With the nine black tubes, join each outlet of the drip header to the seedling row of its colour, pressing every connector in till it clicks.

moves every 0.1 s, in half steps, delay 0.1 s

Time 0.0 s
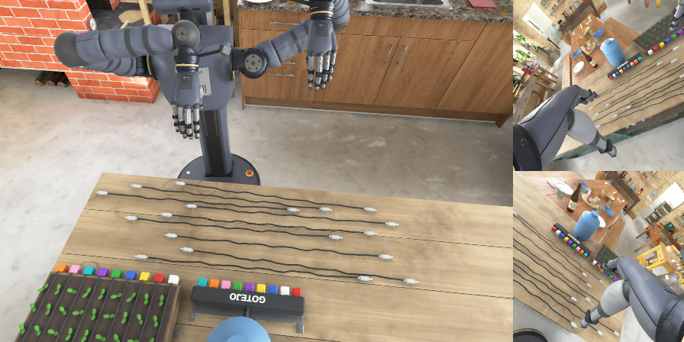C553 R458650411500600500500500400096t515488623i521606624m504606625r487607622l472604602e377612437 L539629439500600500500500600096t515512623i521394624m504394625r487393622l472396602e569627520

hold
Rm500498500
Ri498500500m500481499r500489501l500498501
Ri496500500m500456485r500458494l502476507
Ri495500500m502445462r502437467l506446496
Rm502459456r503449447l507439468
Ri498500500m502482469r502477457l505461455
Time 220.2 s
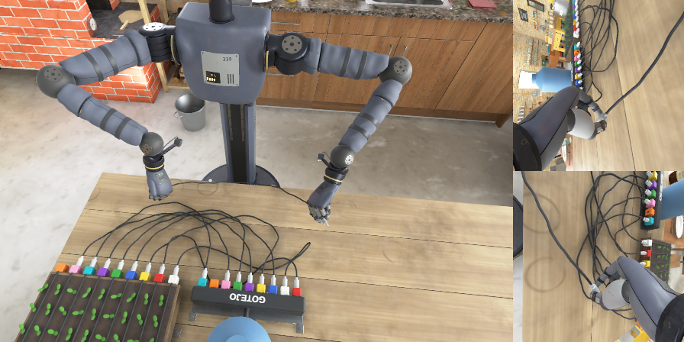C553 R410727398448585510561545435002t515535624i516559626m507543567r490542560l479540554e356633432 L555726374527586457591492542003t515466624i516440625m506456567r490459561l479460554e608639456

R439500461503462503500t501509497m500500497l500501498e471502534 L399502468497534503500t499497499
R435500460500462502500i502489497m500500497r500501498 L399502466497532503500
R431502461496462501500m500501498r500501498e467518544 L399500468497528503500
R430500459491462502500t500507498i501491497 L397498468497526503500
R426502458489464502500t500506498i501492497 L397500468497524503500
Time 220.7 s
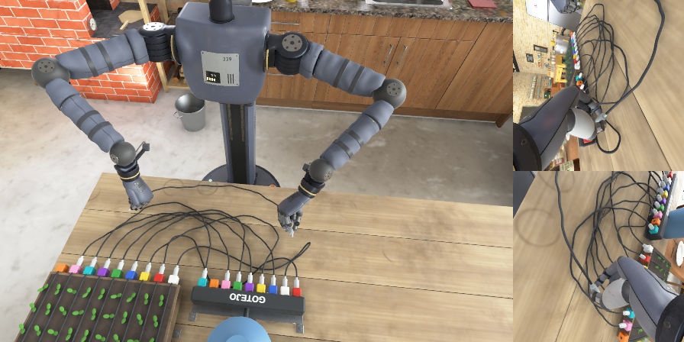C553 R393727386446584492579546458002t516535624i516559626m507545563r490543557l478541552e348634442 L527727365511585449599496513003t514465624i516440625m506456567r490459561l479460554e601646438

R422500455486464499500i501493498m500500501r500500501 L397500466497520503500
R419500452484466498500t500505499i501495499m499499502r500499502l501499501e476510542 L399500466497518503500
R415500449482466496500m499499503r500499503l501499502e481518537 L397500466499516504500
R411502448485468494500m500499503r500499502e484518531 L397500468499512504500
R408500446485470494500r500499502l500500502 L397498466500510502500
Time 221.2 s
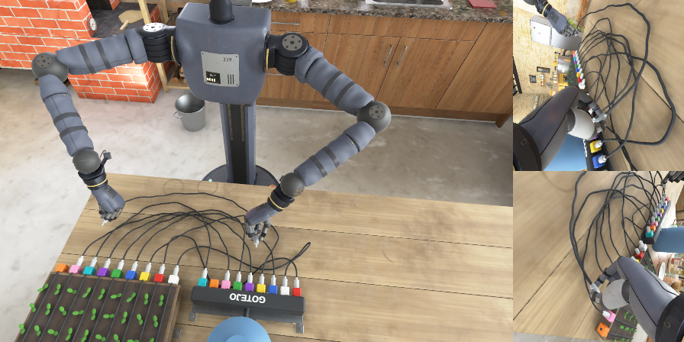C553 R372727373455582465589540479002t515535624i516559626m506544566r490542559l479540553e342636452 L498727356499585447600499496003t514465624i516440625m506456567r490459561l479460554e587652418

R412502444487474495500 L401502466500508502500t501496499i501504499
R419504444487480495500 L404504463t501497499
R437518446491486496500 L421516461498502501500
R453528446494490499500 L440526457
R475534449 L467536455500502500500t500496499i501505499r499499499
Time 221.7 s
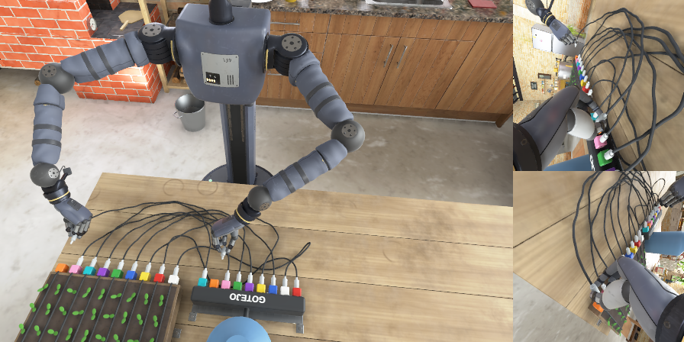C553 R352729357467580450594534492002t515535624i516559626m507544567r490541560l478540555e342645452 L474729346495584446600500491002t514465624i516440625m506456567r490459561l479460554e566658404

R492534455 L488536456t500495499i501506499m500500499r499499498l500500499
R499524461e535524455 L497524458t500494498i501507498m500500498
R500512467e531514462 L500514467t500497499i500504498
R498504481 L501504480i500503499m500500499
Lm500500501r500500501l501500501
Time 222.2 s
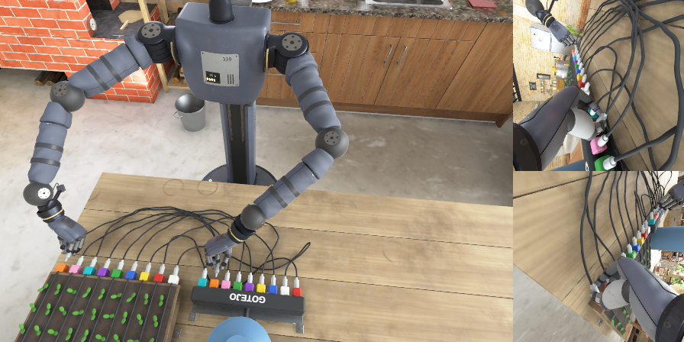C553 R349736347467579449594534493002t516535624i516559626m507544567r490541560l478540555e351653441 L470736335495584447600500490002t514465624i516441625m506456566r490458559l478460553e555660399

Lm500500502
hold
R500498500500498500500
R501498496500494500500 L500500498504502499500
R504500493502492500500 L499500496509504498500
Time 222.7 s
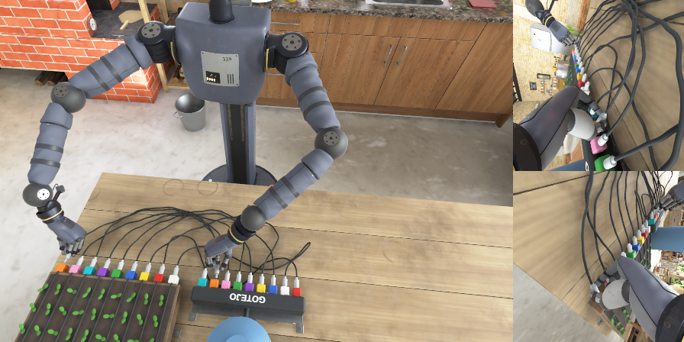C553 R349736346468579448594534494002t516535624i516559626m507544567r490541560l478540555e352654440 L470736335495584447600500490002t515465624i516440625m506456568r490458560l479459554e554661399

R504500493502494499500 L499500498513504499500
R499500494 L499498498512504501500
R499500494 L499498496
R499500494 L499500496502502500500
L500500498
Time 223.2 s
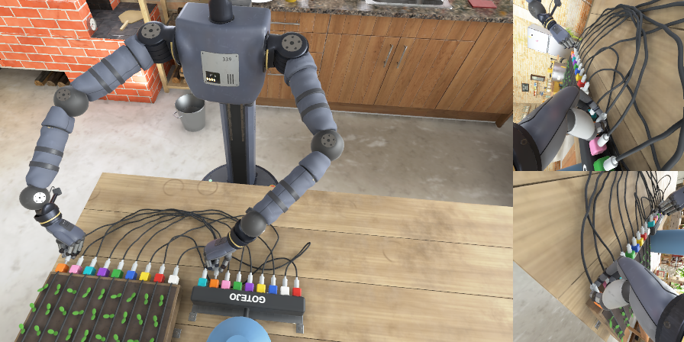C553 R350736344470580448594533497002t516535624i516559626m507544567r490541560l478540555e355655437 L470736334493589454599501487002t515465624i516440625m506456568r490458560l479459554e552663399

hold
hold
L500500498504500499500
L501498496509500498500
L499498498
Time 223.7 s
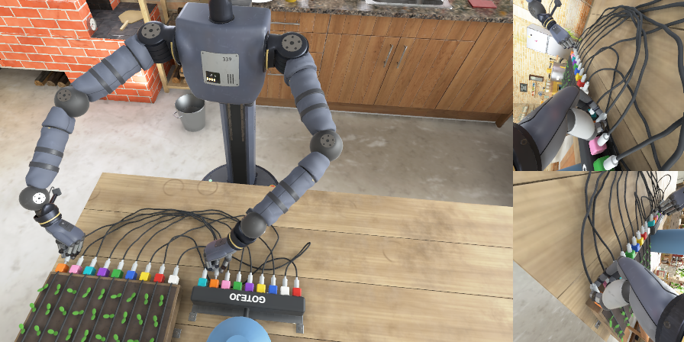C553 R349736344470580448594534497002t516535624i516559626m507544567r490541560l478540555e355656437 L470736334494590456599500487002t515465624i516440625m506456568r490458560l479459554e551663399

L499500498
L499500496
L500500492
hold
Rt499505499i501493498m500500501
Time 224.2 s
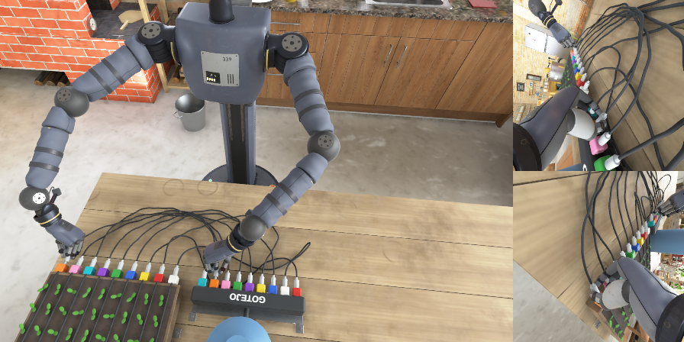C553 R349736344470580448594534497002t516535624i516559626m507544567r490541560l478540555e355656437 L470736333494590458599500487002t515465624i516440625m506456568r490458560l479459554e549664399

hold
hold
R500498498t499507498i501492498 L500498498t499496499i500506498
Rt499511496i502488496m500500499r500500499l500500499 Lt500492498i501510497m500500499
Rt499513495i502486495m500500497r500501498l500501498 L500498498t500490497i502512496m500500498r500500498l500499498
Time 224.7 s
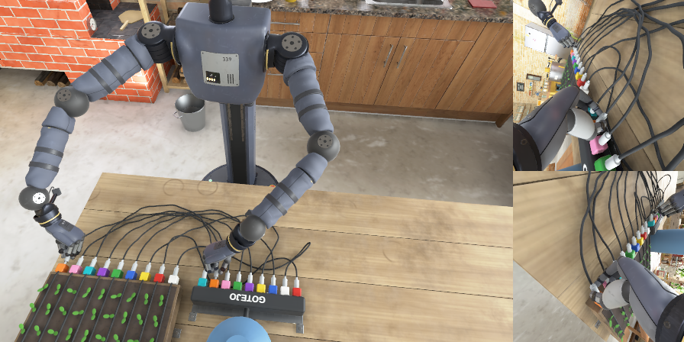C553 R349736344470580448594534497002t516535625i516559626m507544568r490541560l478540555e355656436 L470736333494590458599500487002t515465624i516441625m506456568r490458560l479459554e549664399

R499500496t499514496i502485495r500501497 L501498496t500487496i502514495m500500497r500499497
Rt500514496m500500497l500501498 L501500494t500490497i502510496m500500497
R499500494t500515495i503484494m500501498r499501498 L499500494t500488497i502511496m500499498r500499498l500500498
R499500487t500517494i503481493m500501498l500500499 L500502490t500485495i502514494m500499498
R500500484t501520492i504478491 L499502485t500483494i502516494
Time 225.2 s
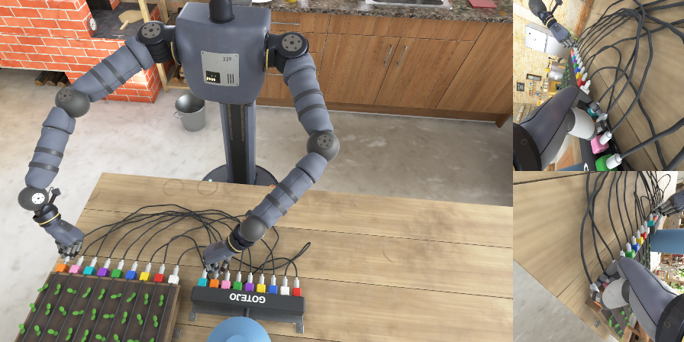C553 R349735343470580448594534497001t515536624i516558626m507545564r490543557l478542552e356656436 L470735332494590458599500487001t515465624i517442625m507455564r490457557l478459552e549664399

R498500481t500522491i504476490 L500502482t501480492i503519492
R499502479t500524489i505474488r500500499 L501500480t501478491i504521491r500500499
Rt500526488i504471486 L502502484t501476490i504523489
Ri503471486 L501502486
hold
